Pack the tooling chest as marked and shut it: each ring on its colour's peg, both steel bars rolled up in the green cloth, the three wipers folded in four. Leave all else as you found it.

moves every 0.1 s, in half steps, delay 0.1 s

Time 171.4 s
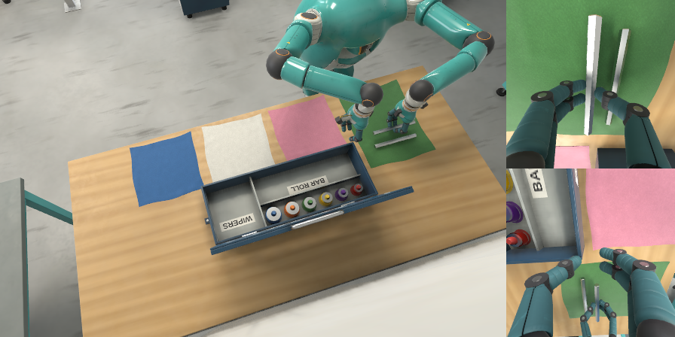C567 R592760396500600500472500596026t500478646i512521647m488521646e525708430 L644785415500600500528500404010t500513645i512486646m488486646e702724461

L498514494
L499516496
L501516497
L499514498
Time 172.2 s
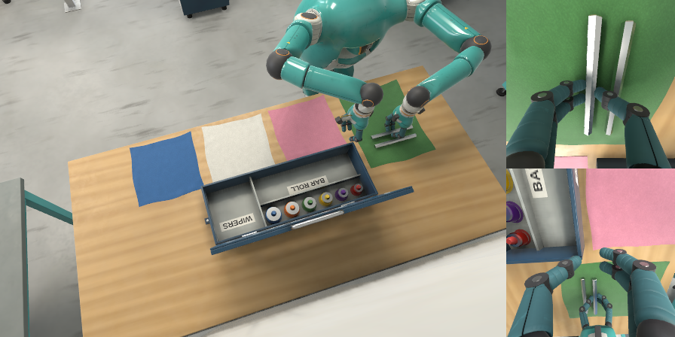C567 R592760396500600500472500596026t500478646i512521647m488521646e525708430 L644790414500600500528500404010t500513645i512486646m488486646e701727460

hold
L500500500t500491496i500507497m500508497
Lt500499500i500501500m500501500
Lt500502500i500499500m500498500
Lt500502500i500497500m500497500
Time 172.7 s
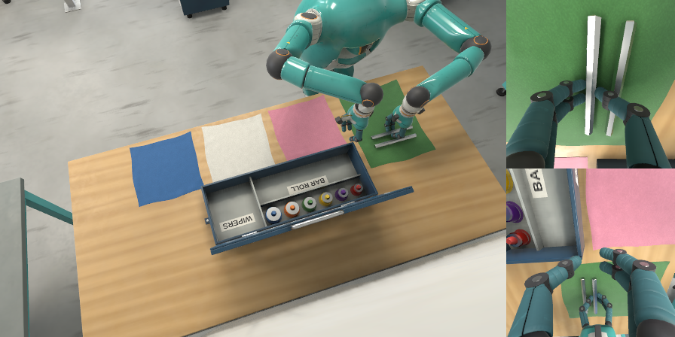C567 R592760396500600500472500596026t500478646i512521647m488521646e525708430 L644791414500600500528500404013t500515646i512485646m488485646e702727461

Lt500503500i500497500m500496500
Lm500497500
Lt500503500i500499500m500499500
Li500499500m500499500
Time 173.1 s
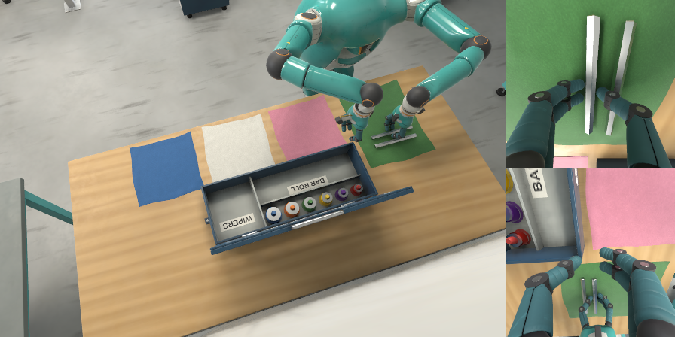C567 R592760396500600500472500596026t500478646i512521647m488521646e525708430 L644790414500600500528500404019t500518646i512483646m488482646e702727461

hold
Lt500501500
Li500499501
hold
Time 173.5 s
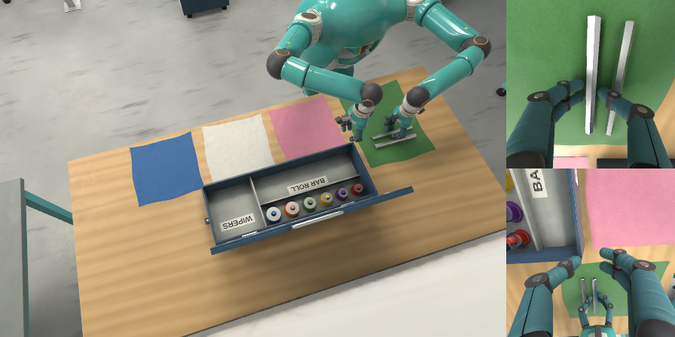C567 R592760396500600500472500596026t500478646i512521647m488521646e525708430 L644790414500600500528500404021t500520646i512482646m488482646e702727461

hold
L500490500
L500478500
L500472500
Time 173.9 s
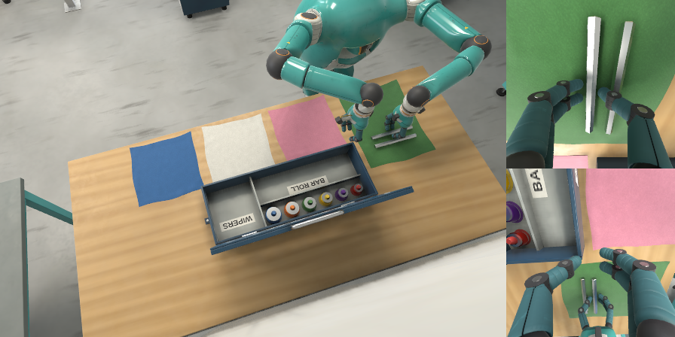C567 R592760396500600500472500596026t500478646i512521647m488521646e525708430 L644789414500600500527500404021t500520646i512481647m488481646e702727461

L500474500
L500484500
hold
hold
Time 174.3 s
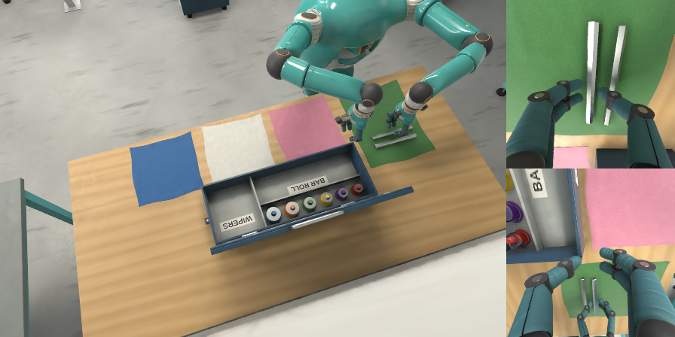C567 R592760396500600500472500596026t500478646i512521647m488521646e525708430 L644785414500600500528500404021t500520646i512481647m488481646e701724461

Lt500504500i500496500m500496501
L501500497t500513500i500488500m500487501
L501498494t500520500i500480500m500479501
L501498494t500522500i500478500m500478500
L501498494i500484499
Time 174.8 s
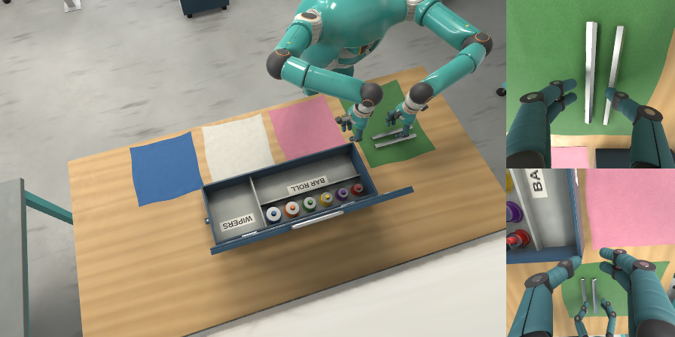C567 R592760396500600500472500596026t500478646i512521647m488521646e525708430 L644784413500600500527500404056t500537646i512465647m488464647e701724461

L501500494
L501500494
L501500494
L503498493
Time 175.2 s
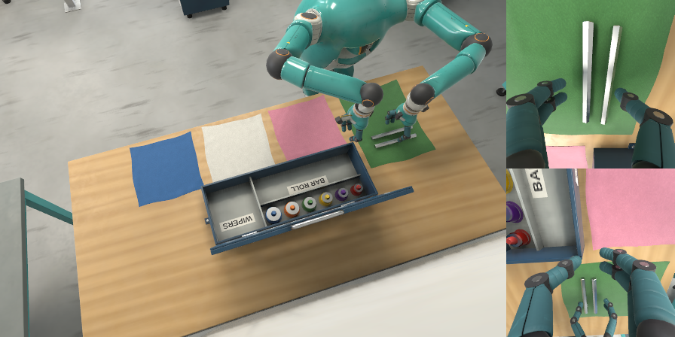C567 R592760396500600500472500596026t500478646i512521647m488521646e525708430 L644784412500600500528500404072t500545646i512456646m488457647e701724461

L503498493
L501498494
L501498494
L501498494
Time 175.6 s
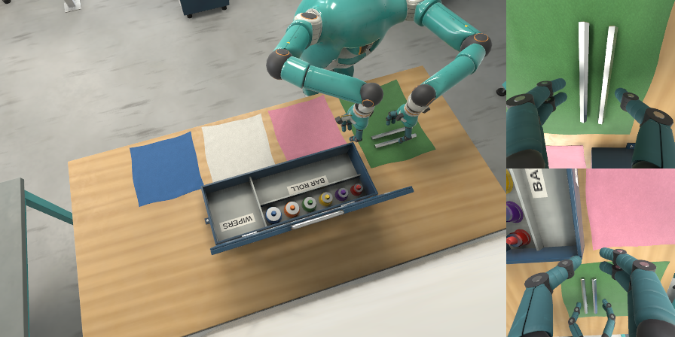C567 R592760396500600500472500596026t500478646i512521647m488521646e525708430 L645784410500600500527500404072t500545646i512456646m488456647e700724460

L501500494
L502500496
L501500497
hold
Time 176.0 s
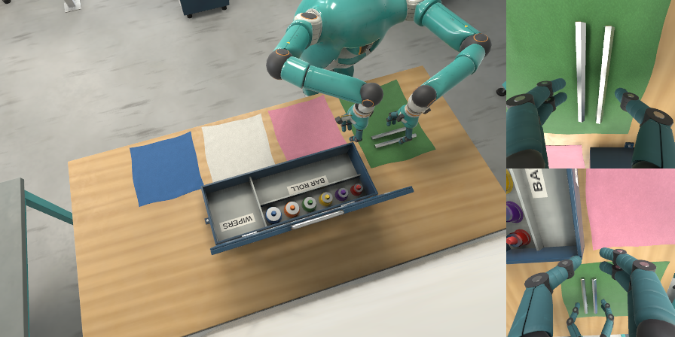C567 R592760396500600500472500596026t500478646i512521647m488521646e525708430 L645784410500600500527500404072t500545646i512456646m488456647e700724460

L500500500
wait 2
L502508499
L501516497
L499520498
L499520498
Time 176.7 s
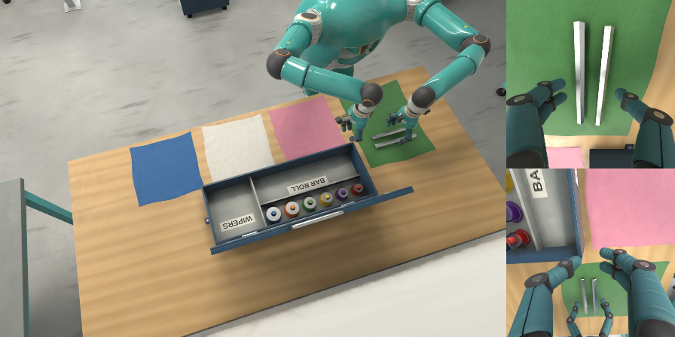C567 R592760396500600500472500596026t500478646i512521647m488521646e525708430 L645786409500600500527500404072t500545646i512456646m488456647e700726460

L502520499
L502518499
L500510500
L500504500
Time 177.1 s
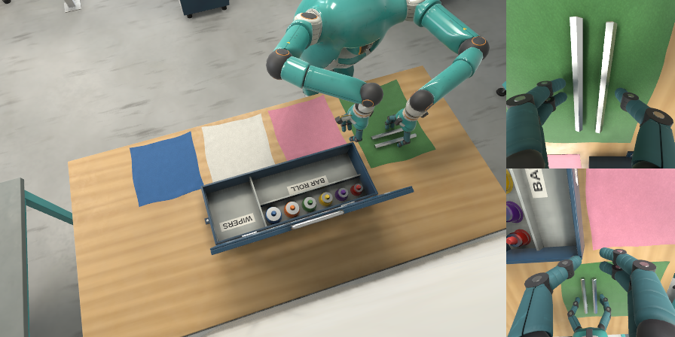C567 R592760396500600500472500596026t500478646i512521647m488521646e525708430 L645790409500600500528500404072t500545646i512456646m488456647e700728460

hold
hold
Lt500496500i500504500m500504500
Lt500488500i500512500m500512500
Li500512500
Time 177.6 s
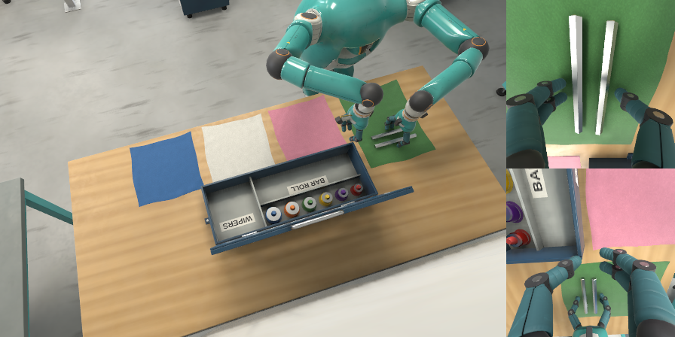C567 R592760396500600500472500596026t500478646i512521647m488521646e525708430 L645790409500600500527500404065t500542646i512459646m488460647e700728460

L499500498t500488500i500512500m500512500
Lt500488500i500512500m500512500
Lt500499499i500501500m500501499
L500500500t500498499i500500499m500500499
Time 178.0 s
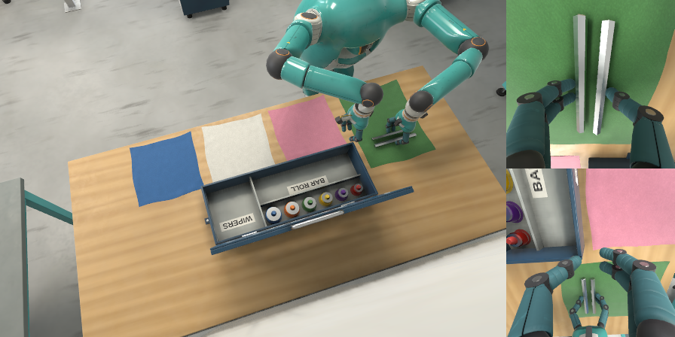C567 R592760396500600500472500596026t500478646i512521647m488521646e525708430 L645790409500600500528500404039t500529646i512472646m488473647e700728459

Lt500490497i500507498m500508498
Li500509499
Lt500496501i500504501m500504501
Lt500503501i500498501m500498501
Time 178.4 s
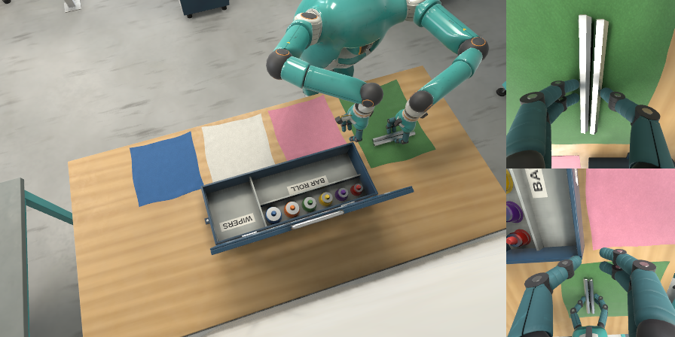C567 R592760396500600500472500596026t500478646i512521647m488521646e525708430 L645790409500600500527500404027t500521644i512477646m488478646e700728459

Lt500501500i500498500m500499500
Lt500495499i500504499m500504499
Lt500493499m500506499
L501500497t500502501i500500501m500500501
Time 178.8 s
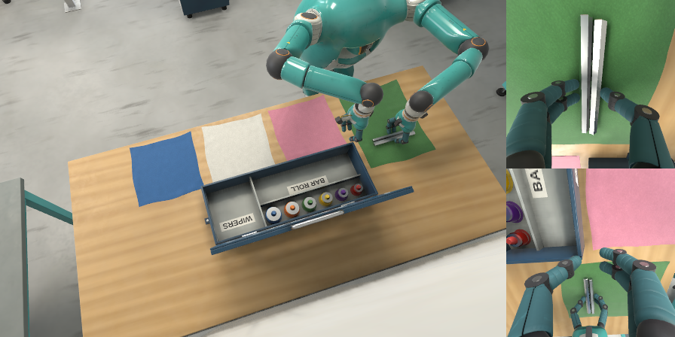C567 R592760396500600500472500596026t500478646i512521647m488521646e525708430 L645790409500600500528500404027t500521644i512477646m488478646e700728459

Lt500501500i500501500m500501500
L502502496t500504501i500500501m500499501
Lt500502501
L502502496t500501501i500501501
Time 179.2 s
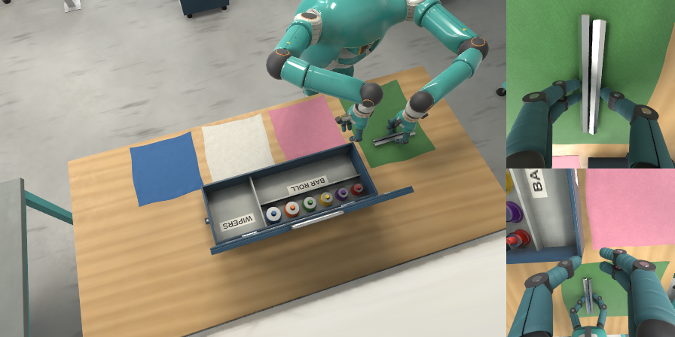C567 R592760396500600500472500596026t500478646i512521647m488521646e525708430 L645790408500600500527500404030t500523645i512477646m488477647e699728459

hold
L501500497
L499500496
hold
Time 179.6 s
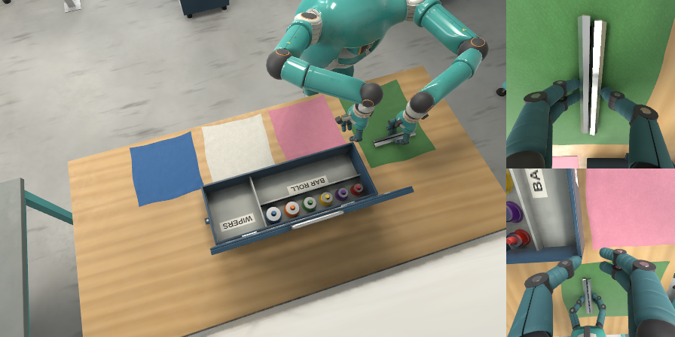C567 R592760396500600500472500596026t500478646i512521647m488521646e525708430 L646790408500600500528500404030t500524646i512476647m488476647e699728459

L501500497i500502499
L501500497
L501500497i500502499
hold
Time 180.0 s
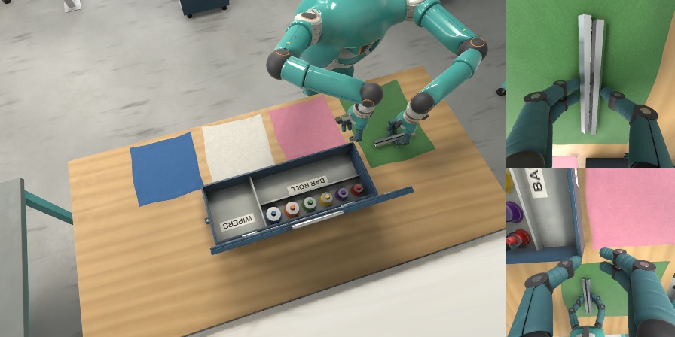C567 R592760396500600500472500596026t500478646i512521647m488521646e525708430 L646790407500600500528500404030t500524646i512477647m488477647e699728459

hold
hold
hold
hold
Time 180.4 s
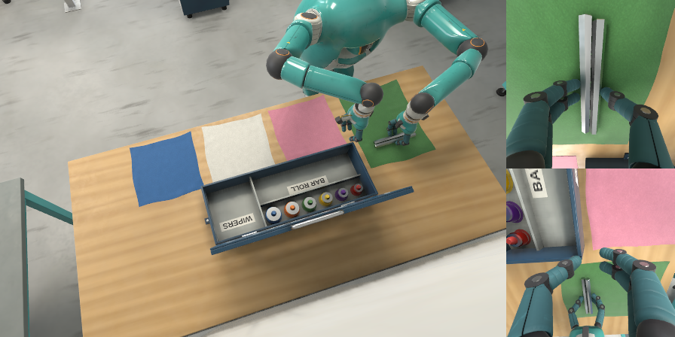C567 R592760396500600500472500596026t500478646i512521647m488521646e525708430 L646790407500600500528500404030t500524646i512477647m488477647e699728459

hold
hold
hold
Lt500504500i500497500m500497500
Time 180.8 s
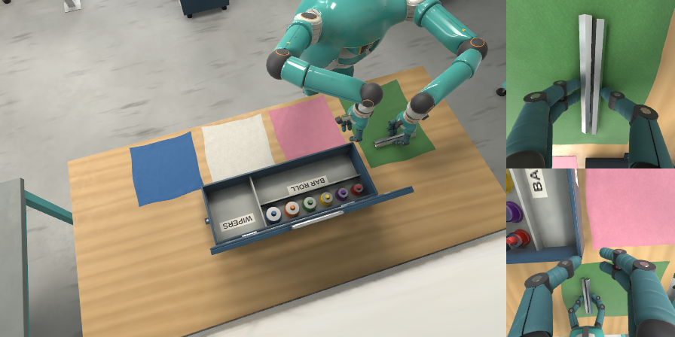C567 R592760396500600500472500596026t500478646i512521647m488521646e525708430 L646790407500600500528500404030t500524646i512477646m488477647e699728459

Lt500505500i500496500
hold
Lt500501500
hold
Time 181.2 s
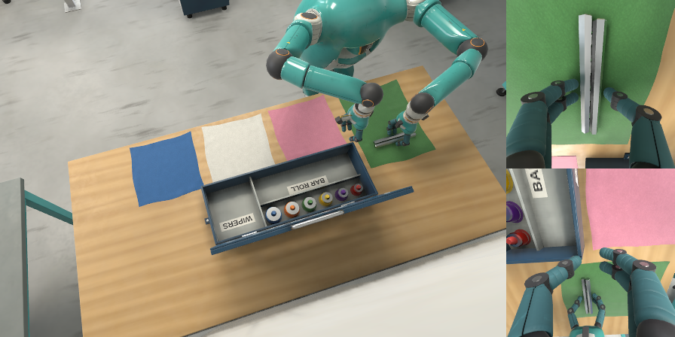C567 R592760396500600500472500596026t500478646i512521647m488521646e525708430 L646790407500600500528500404037t500528646i512474647m488474647e699728459

hold
hold
hold
hold
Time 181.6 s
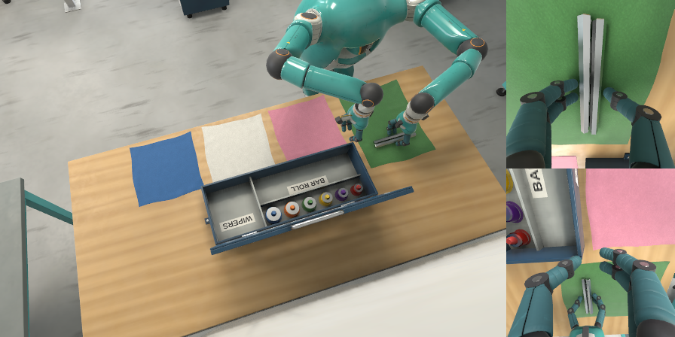C567 R592760396500600500472500596026t500478646i512521647m488521646e525708430 L646790407500600500528500404037t500528646i512474647m488474647e699728459

hold
hold
R513500498503500501500t500495500i500506500m500506500 L500488500503500501500
R530500495 L502476499
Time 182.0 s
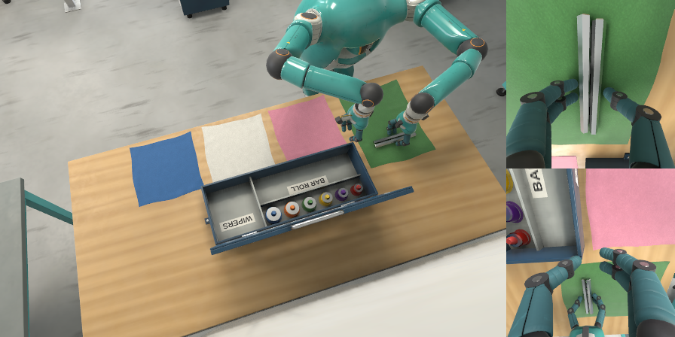C567 R593760396500600500472500596027t500477646i512522647m488521646e526708430 L646789407500600501528501404037t500528646i512474647m488474647e699728459

R548504490504500502500i500505500 L509468496504500502500
R559506485506500501500e562496481 L520466494506498501500
R564510482 L529472490
R562512478 L536482486
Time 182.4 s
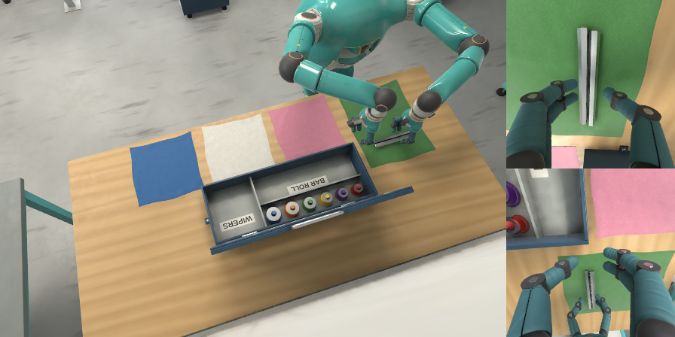C567 R603761394499600504472496596036t500473646i512526647m488526646e535707427 L649783406499600503528503404037t500528646i512474647m488474647e699725459

R559518478 L542488484
R559518478 L547490484
R559520478 L545492485
R559522478 L543494486
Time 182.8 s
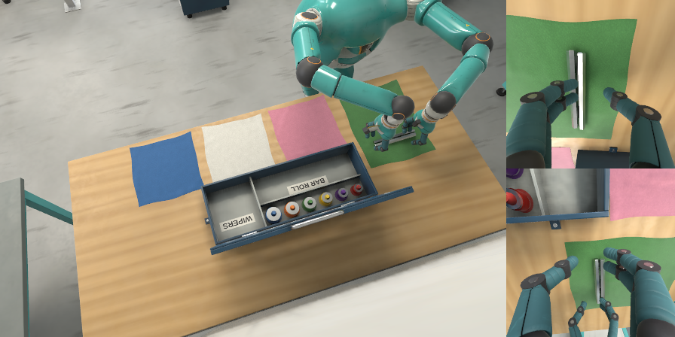C567 R616765390499600504472496596036t500473646i512527647m488526646e549710424 L658781403499600503528503404037t500528646i512474647m488474647e702724461

R553532482 L539500486
R546542486 L533506488
R541550490 L526510488
R537552495497500499500 L519512490
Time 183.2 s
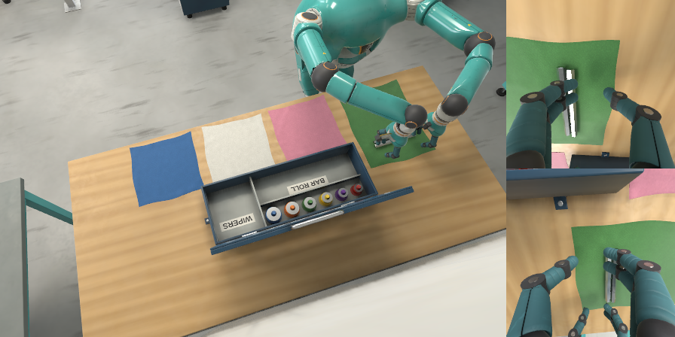C567 R628774386499600504472496596036t500473646i512527647m488526646e565716422 L666781400499600503528503404037t500528646i512474647m488474647e704725462

R527546497 L516512492
R519532497 L511508495
R511516498
R503504501
